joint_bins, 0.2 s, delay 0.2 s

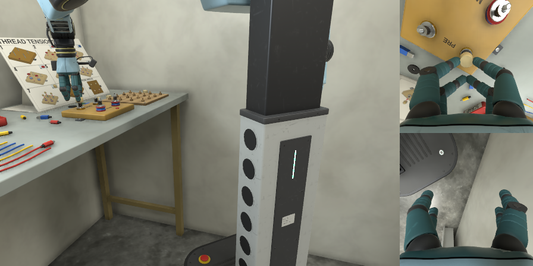R joints -12 5 -12 25 -52 -1 90, 134 -260 528, 22 -1 -98, 88 -42 20, 112, tips 19 -66 131, 19 66 131, -19 66 131, -19 -66 131. L joints -13 67 -1 92 66 -77 -9, 369 508 905, 0 0 -100, -98 18 0, 19, tips 19 18 130, 19 -17 131, -19 -6 127, -19 7 127. Torso joints 829. Base. Camera -653 503 1076, 86 -40 -31, -42 -91 -1

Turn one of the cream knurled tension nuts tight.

128 128 128 128 128 128 128 255 128 128 128 128 128 128 128 128 128 128 128 128 138 132 114 129 131 131 44 10 128 128 128 128 128 128 128 128 128 128 128 128 128 128 128 128
